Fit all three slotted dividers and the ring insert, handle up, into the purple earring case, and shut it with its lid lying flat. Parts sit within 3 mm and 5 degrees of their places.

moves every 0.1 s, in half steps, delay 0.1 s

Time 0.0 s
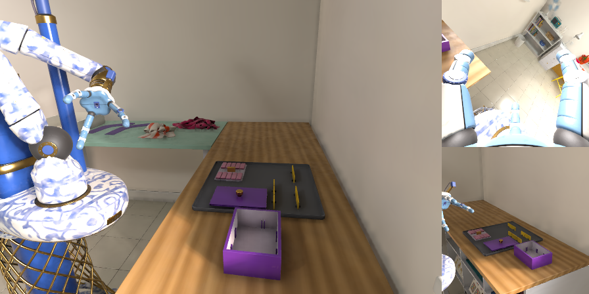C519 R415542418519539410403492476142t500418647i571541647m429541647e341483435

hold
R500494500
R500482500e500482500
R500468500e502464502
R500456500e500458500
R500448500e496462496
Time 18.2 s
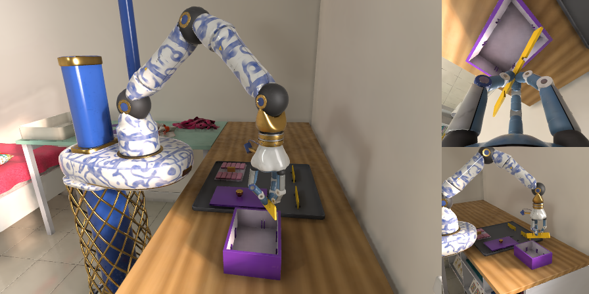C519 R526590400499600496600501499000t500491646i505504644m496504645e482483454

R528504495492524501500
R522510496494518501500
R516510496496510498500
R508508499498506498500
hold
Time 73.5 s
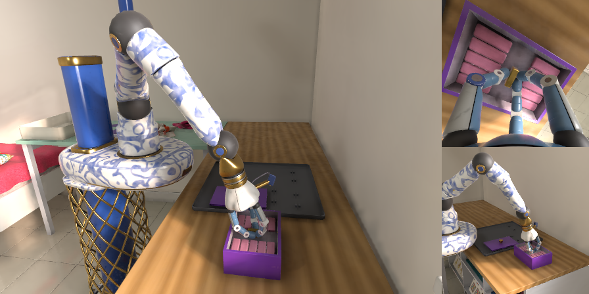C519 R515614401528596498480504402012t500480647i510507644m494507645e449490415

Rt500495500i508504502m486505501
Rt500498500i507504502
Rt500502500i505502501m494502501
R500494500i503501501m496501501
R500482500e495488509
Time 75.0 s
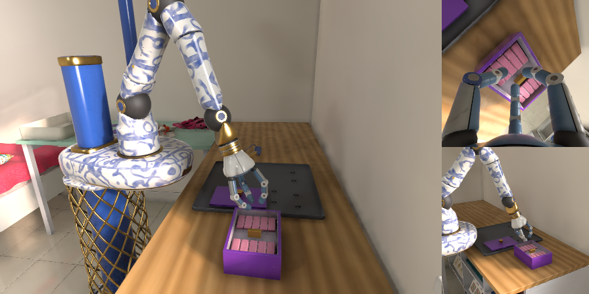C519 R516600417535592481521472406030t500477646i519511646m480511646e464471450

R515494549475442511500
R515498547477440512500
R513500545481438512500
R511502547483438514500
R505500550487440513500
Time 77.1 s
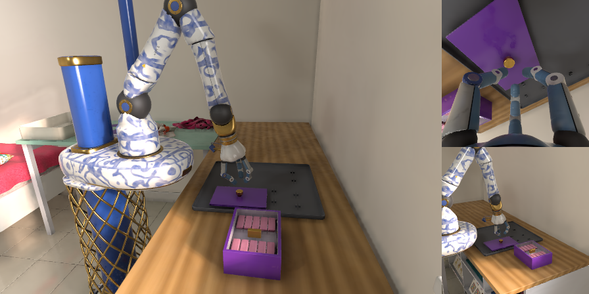C519 R511608468523597509590476536030t500477646i519511646m480511646e471470467

hold
R498508500500498500500t500496500i504503500m496502500e510506499
R496520500e520514498
R496530500m497502500e530520515
R494534501i502501500e538524532
R496534500e538526534
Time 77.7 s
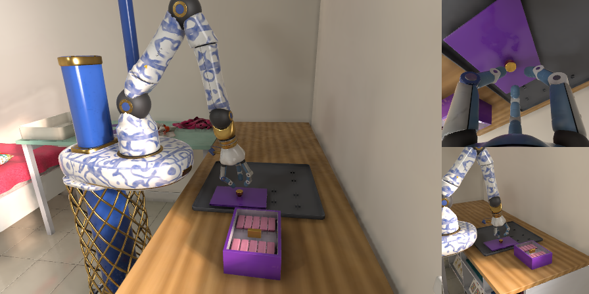C519 R510612468522597509590476536037t500473646i523513646m477513646e475473468

R500530498e533526529
R500524500e526522521
R500518500e520516514
R500510500e511510509
Re502504504
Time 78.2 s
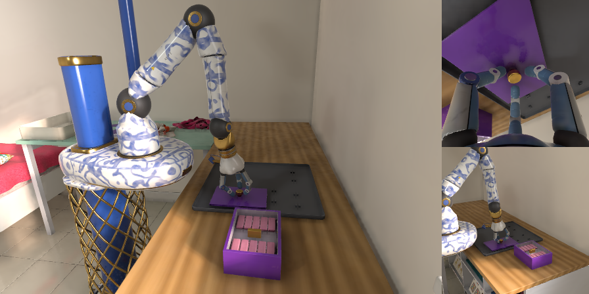C519 R510620468522597509590476536039t500473646i524514646m476513646e483479475

hold
Rt500499501
Rt500501500i498499500m502499500
Rt500504500i496498500m504498500
hold
Rt500504500i496497500m504498500
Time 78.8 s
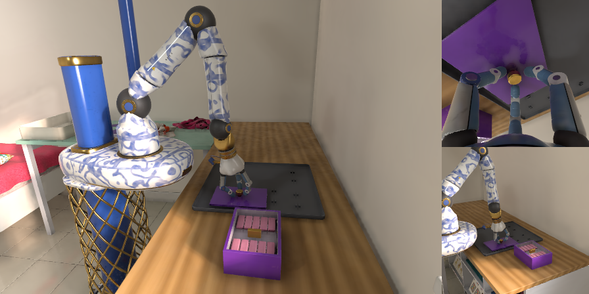C519 R510620468522597509590476536034t500475646i521513647m478512646e484480475

Rt500504500i496497500m504498500
Rt500504500i496497500m504498500
Rt500504500i496498500m504498500
Rt500499500i496498500m504498500
Ri496498500m500499500
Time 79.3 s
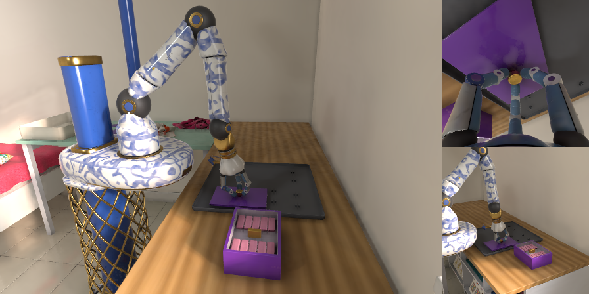C519 R510620468522597509590476536023t500479647i516509647m483510647e484480475

Rt500501500i499500500m501499500
Rt500507498i493496496m507496496
Rt500511496i489494493m513493493
R500498500i488493493
R500490500i489494494m512493494
R500478500
R500460500
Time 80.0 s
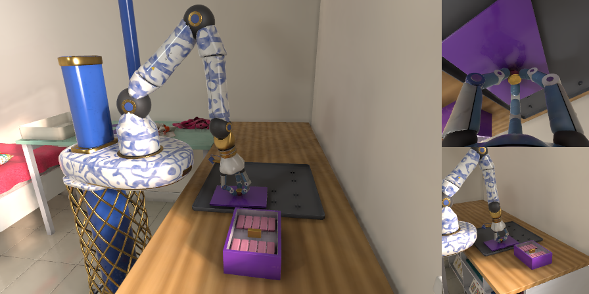C519 R510619468522597509590476536020t500480646i514508646m484509646e483479475

R498444502
R496440500500498500500t500510496i488494494m513493494
R498446498t500512495i485493492m515491492e444464488
R500462498i484492491m516491491e468476522
R500476502e483486528
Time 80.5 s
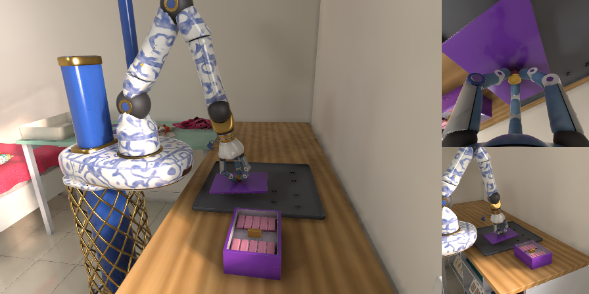C519 R510604468523597509589475537019t500481646i514508646m484509646e468468468

R500488500
hold
hold
hold
hold
R503496492500504502500
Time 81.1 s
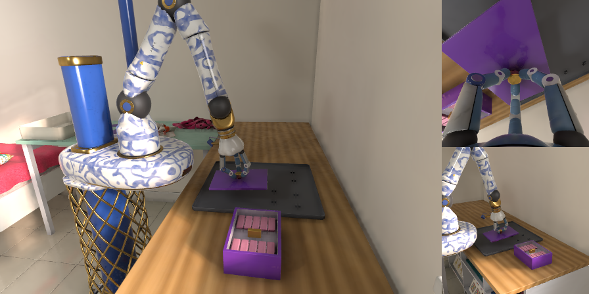C519 R510602468523597509590475537019t500481646i514508646m484509646e466466471

R508492481500508502500
R514486464500516504500t500512494i485493492m517491491
R518478446501526508500
R524474427499536510500
R529474412499548510500
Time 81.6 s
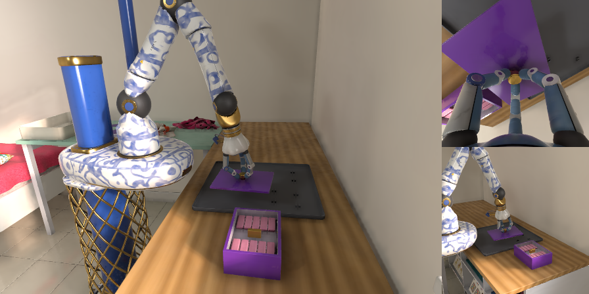C519 R513599458520598507595479522019t500481646i514508646m485509646e467467475

R524478409499556510500
R517484412497560510500e537526522
R505492419495562511500
R498498424493564509500
R490500423493564507500
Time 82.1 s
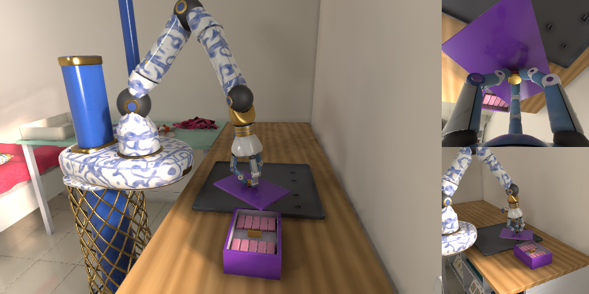C519 R517594434511599496594489468019t500482646i514508646m485509646e475472480

R482502422492564505500
R478504422490560503500
R478506424490558503500e538538500
R481510434490552501500e538540498
R484514443490544501500e534536494
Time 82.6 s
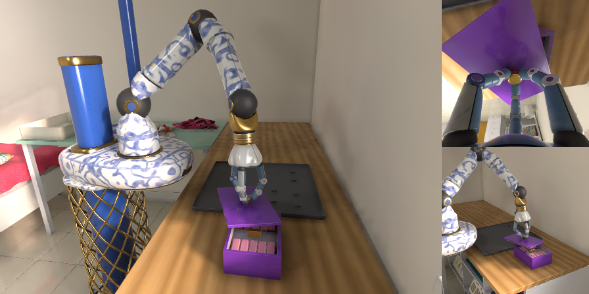C519 R512595412501599485561488422019t500482646i514508646m484509646e485481480

R487516457492534499500e527532491
R489516469494526499500i484494492
R492510479496516498500
R497506486498510500500
R499502494498504500500
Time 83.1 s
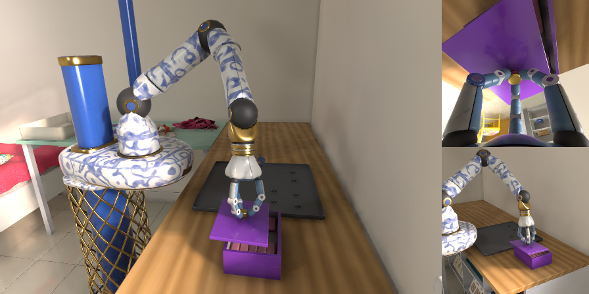C519 R509599403497598480538483409019t500482646i514509646m484509646e492489478

hold
hold
hold
Rt500511495m518491490
hold
hold
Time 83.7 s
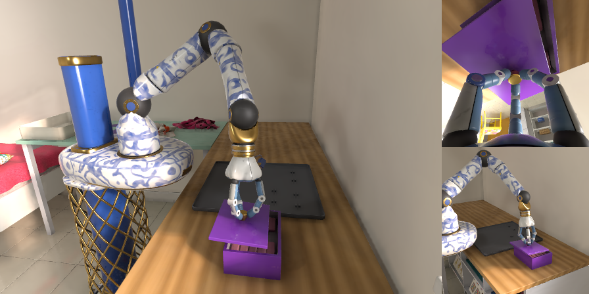C519 R509599402497598479537482409019t500482646i514509646m484510646e493490478

R512500501
R524500499
R532502499
R534504498
R522510500
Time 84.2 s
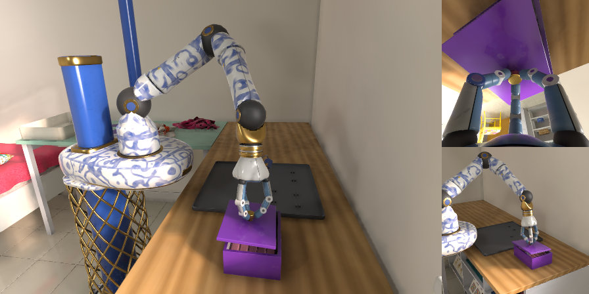C519 R514600402497598479537482409019t500482646i514509646m485510646e494492478

R508514501
R504512502502500498500
R504508504502500496500
R502508502503500494500
R498508498505500491500m518492490
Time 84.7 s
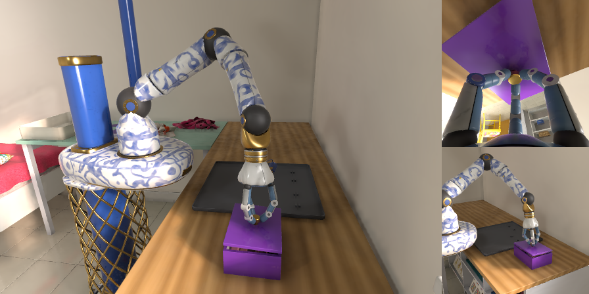C519 R517603402499598480537482409019t500482645i513509646m484510646e496495477

R496508498503500492500
R496506498501500494500
R498504500502500496500
R500502500
Ri485494492
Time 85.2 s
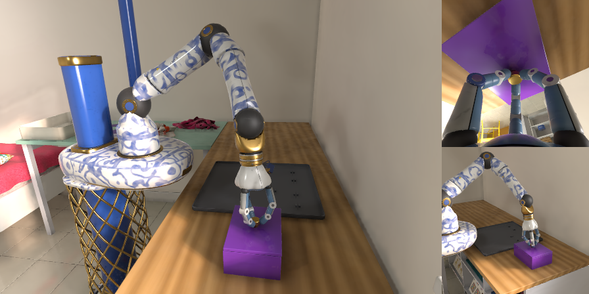C519 R516605402504598483536482408019t500482645i514509646m485510646e494492473

hold
hold
R500498500
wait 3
R500500500t500506498i490496496m511495495
Rt500501499i498499499m502499499
Rt500499500i501500500m499500500
Rt500498500i501501500m499501500
Rt500498500i502501500m499501500
Rt500498500i502501500m498501500
Rt500492500i508505499m493504499
Rt500491501i510505500m492504500
hold
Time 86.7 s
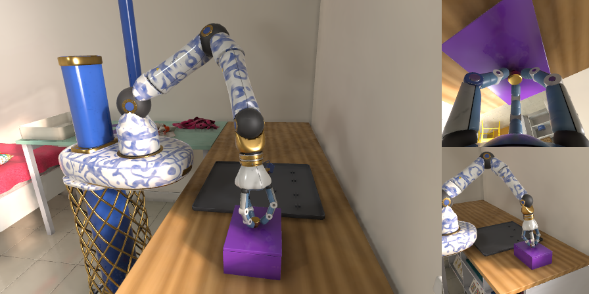C519 R517605402504598483536482408028t500478646i517511646m481512647e494492473

hold
hold
Rt500499500m499500500
R500496500
R500486500
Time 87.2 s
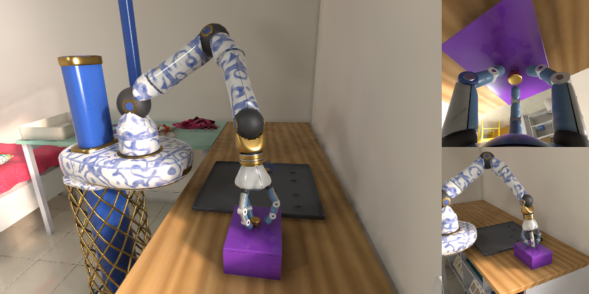C519 R517605402504598483536483408044t500470647i526515646m474515647e494492473

R498470502500500498500
R494448505497500492500
R491428507492498485500
R485418510489498477500
R481418512489498473500
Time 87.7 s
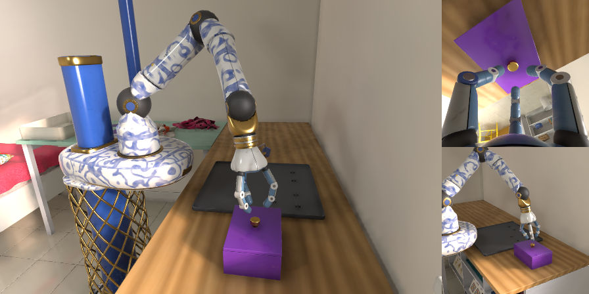C519 R515592403513597479535476410044t500470647i526515646m474515647e487483476

R481426512489498475500e409428510
R483438512490500479500e416444507
R487452509492500483500e428458500
R490464505495498487500e443470496
R494478503497498492500
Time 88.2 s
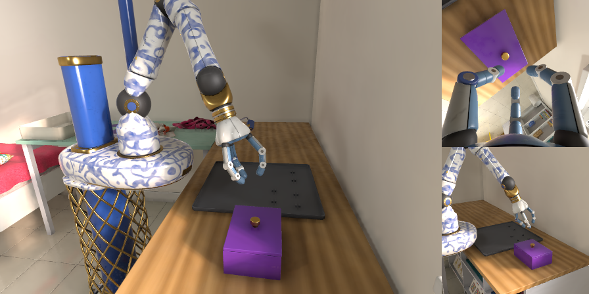C519 R511574406534589471529460413044t500470647i526515646m474515647e462464477

R498488502500500496500
R500494502
hold
R500500500
hold
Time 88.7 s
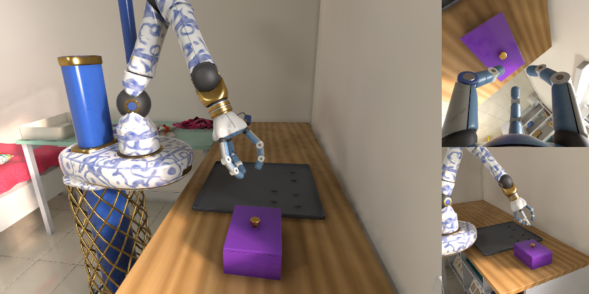C519 R511572407536588470529459413044t500470647i526515646m474515647e457461477

hold
hold
hold
hold
hold
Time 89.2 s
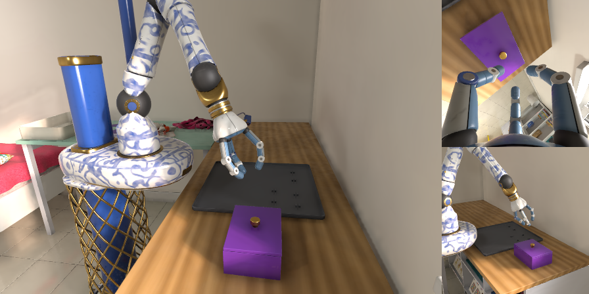C519 R511572407536588470529459413044t500470647i526515646m474515647e457461477

done
